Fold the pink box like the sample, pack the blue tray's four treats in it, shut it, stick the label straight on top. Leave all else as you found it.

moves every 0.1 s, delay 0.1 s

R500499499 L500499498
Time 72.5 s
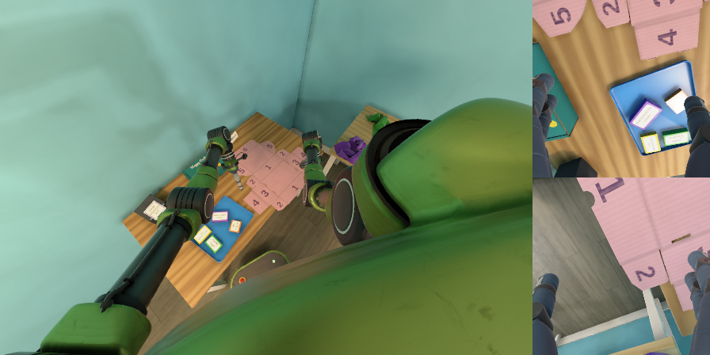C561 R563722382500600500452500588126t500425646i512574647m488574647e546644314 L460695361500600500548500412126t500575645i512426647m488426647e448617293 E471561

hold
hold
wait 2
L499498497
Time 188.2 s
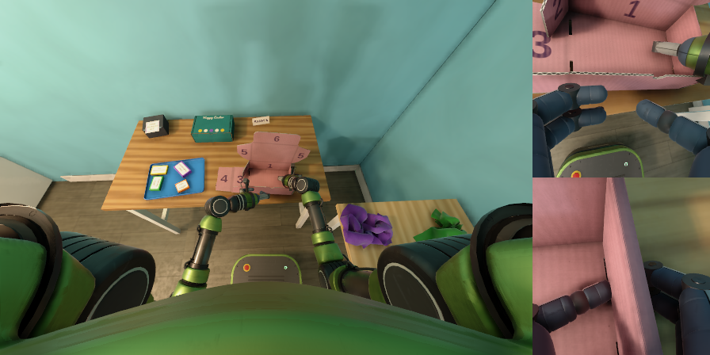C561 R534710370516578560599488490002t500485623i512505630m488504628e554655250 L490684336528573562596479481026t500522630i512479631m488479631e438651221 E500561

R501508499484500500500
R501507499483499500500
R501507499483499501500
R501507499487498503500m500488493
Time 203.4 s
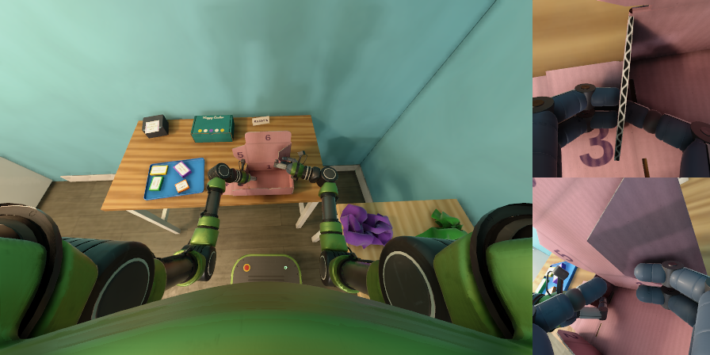C561 R514674373437536569575551542026t500478629i512521630m488521630e555655257 L473710370511587549597500477000t500507625i512492628m488492627e445654261 E500561

R498500506506502504500
R504500491498502497500i500502501
R509500478490502491500
R512500472486503489500i500501501
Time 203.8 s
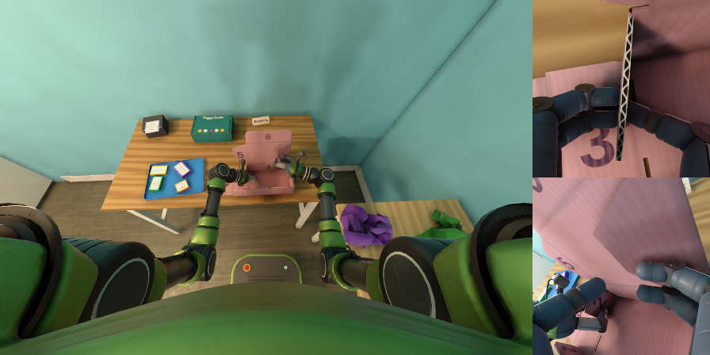C561 R514674373437531571574551543027t500477629i512522631m488521630e555655255 L473710370511587549597500477000t500507625i512492628m488492627e445654261 E500561

R514501471485504489500
R515501473484505491500
R516501475483505492500
R516502477483506493500t500499500i500501499m500502500
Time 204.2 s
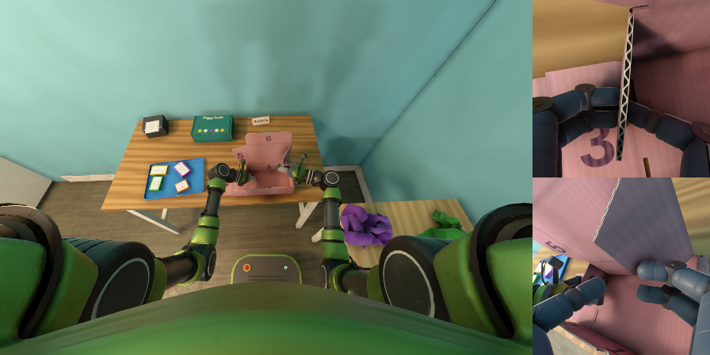C561 R519675365445550567581549531028t500477629i512523632m488521630e554655246 L473710370511587549597500477000t500507625i512492628m488492627e445654261 E500561

R510504483482509493500i500500499
R504505490482512493500t500497500i500501499m500503500
R498506495482514493500t500498500
R495506498483515493500t500497500i500502499m500503500
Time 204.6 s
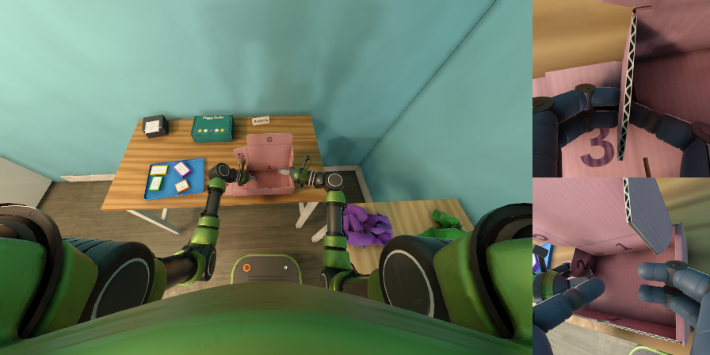C561 R522676359454564561587547516030t500476629i512523631m488523630e554655243 L473710370511587549597500477000t500507625i512492628m488492627e445654261 E500561

R494507498483516494500i500502500
R494507498483516494500t500497500i500503500m500503500
R494507498483516494500
R493506499483516493500t500497500i500503500m500503500
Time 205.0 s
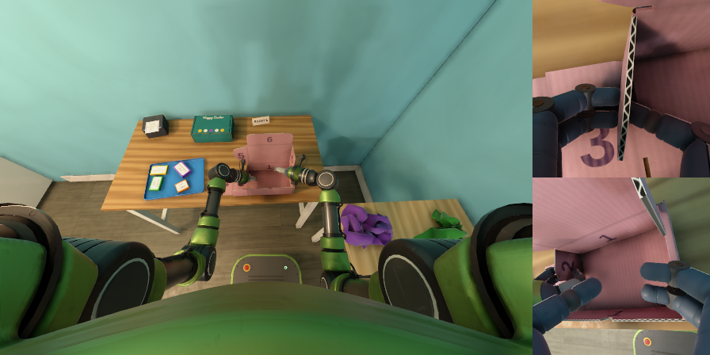C561 R521679358470580553591541490036t500473630i512526631m488526630e555655242 L473710370511587549597500477000t500507625i512492628m488492627e445654261 E500561

R493506499483516493500
R493507499483517493500t500497500i500503500m500503500
R494507499483517494500
R494508499483516494500t500497500i500503500m500503500
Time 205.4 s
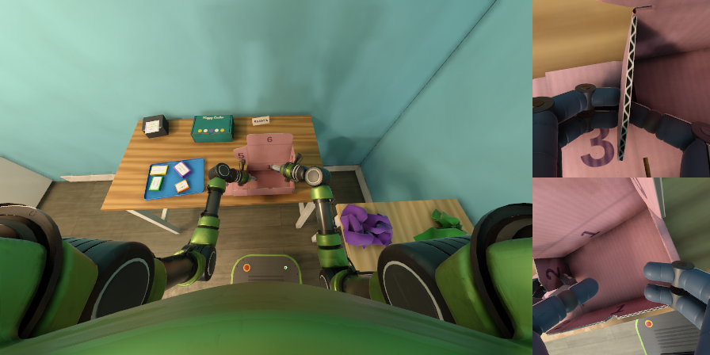C561 R519682358485590540590530467042t500470630i512529631m488529630e555655247 L473710370511587549597500477000t500507625i512492628m488492627e445654261 E500561

R494508500482516494500
R494509500482516493500t500497502i500504502m500503502
R494510501482516493500
R493513501483516493500t500497503i500503503m500503503
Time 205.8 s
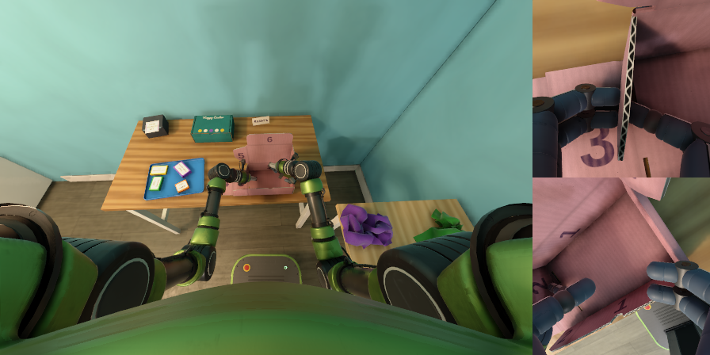C561 R518685357497597524583515447048t500467630i512532632m488532631e553655255 L473710370511587549597500477000t500507625i512492628m488492627e445654261 E500561

R492521504484515494500
R491532506486514495500i500501501
R491545509490509496500
R491554510
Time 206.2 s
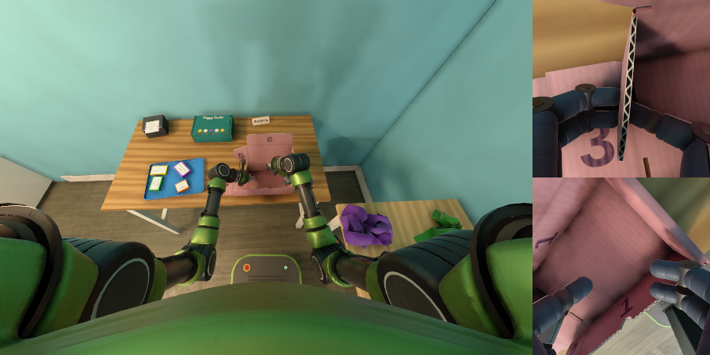C561 R515692358506600506574500433053t500464633i512534634m488535634e550654263 L473710370511587549597500477000t500507625i512492628m488492627e445654261 E500561

R494551507498502499500
R497542503
R499532501
R500525500
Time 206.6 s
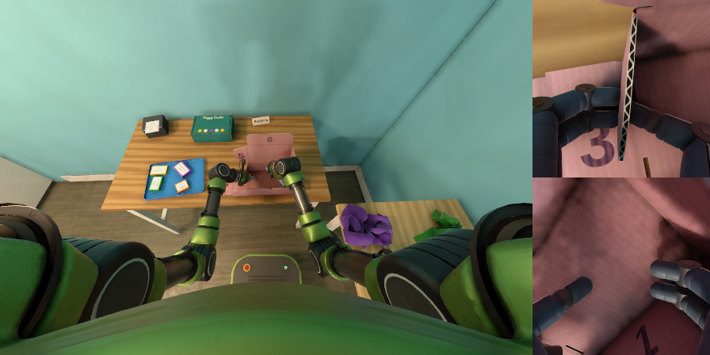C561 R514707360508600502572496431053t500464633i512534634m488534634e549653265 L473710370511587549597500477000t500507625i512492628m488492627e445654261 E500561

R500516499
hold
hold
Rt500497503
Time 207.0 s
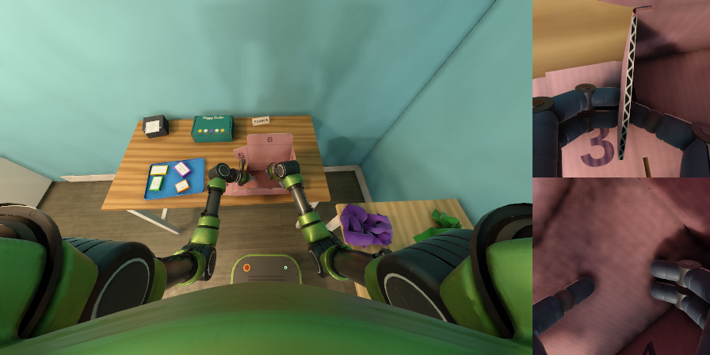C561 R513710362507600504572498431051t500467631i512534634m488535633e549653266 L474710370511587549597500477000t500508625i512492628m488492627e445654262 E500561

hold
Rt500496503
Rm500499502 Lt500496499i500503499
Rt500495504 L500506499t500498500i500502499m500502501
L500505499t500499500i500501500m500501501
Rt500494504 L500503499t500499500
Rt500494504 L500502499t500500499i500499500m500499500
Rt500493504 L500500499500500498500t500502500i500498500m500498500
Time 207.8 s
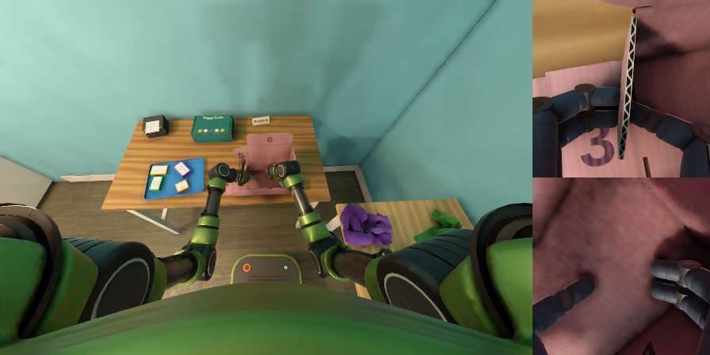C561 R513710362506600505572499431051t500467632i512534634m488535633e549653265 L474710370511587549597500477000t500508626i512492629m488492627e445654262 E500561

Rm500499502 L501497499500500496500t500500499i500500499m500499500
Rt500492504 L502493499501500492500t500501500i500499500m500499500
L504489499502500486500t500504500i500497500m500496500
Rt500491504 L506486499502499482500t500509502i500492501m500492502
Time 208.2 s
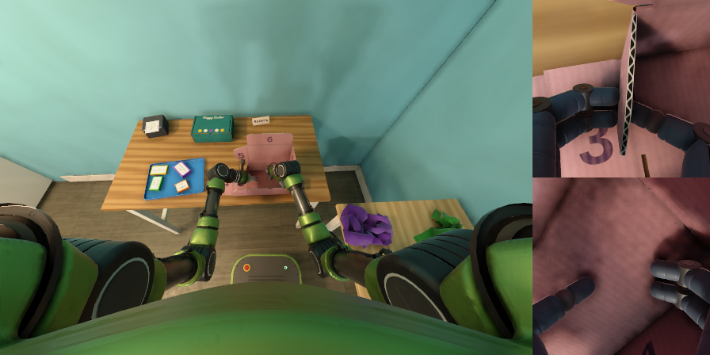C561 R513710361506600505572499431051t500467632i512534634m488534634e549653265 L474709369516586549597495477002t500510626i512490629m488490627e445654261 E500561

L507486499502499479500t500507502i500494501m500494502
Rt500491504 L508486499502499477500t500507502i500494501m500494502
L508486499502499477500t500505502i500495501m500496502
Rt500490504m500500502 L508486499502499476500
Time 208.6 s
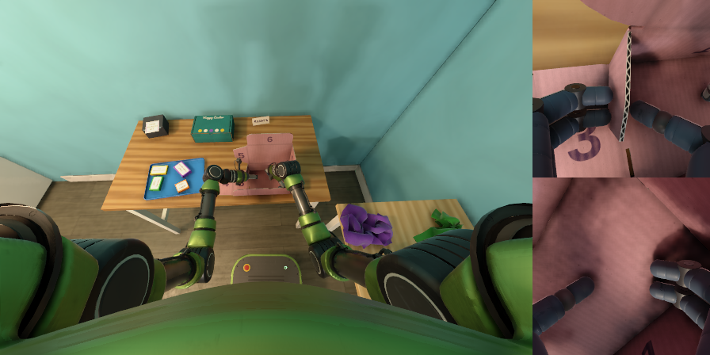C561 R513710361506600505572499431051t500466632i512534634m488534634e549653265 L477704369534579551594474478018t500518628i512483630m488483629e444654259 E500561

L509486499502499476500t500503501i500497501m500497501
L509486499502499476500
Rt500489504m500501501 L511486499502499478500
L517489502502499482500i500499500m500499500
